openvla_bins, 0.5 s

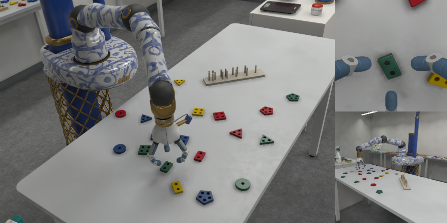R 2 153 1165, 7 81 58, 10 57 -82, 59, tips 0 -38 139, 33 19 139, -32 19 139. Base. Camera 833, -7 -82 -57

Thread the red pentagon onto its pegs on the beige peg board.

128 128 128 128 128 128 108 128 128 128 128 128 128 128 128 128 138 224 128
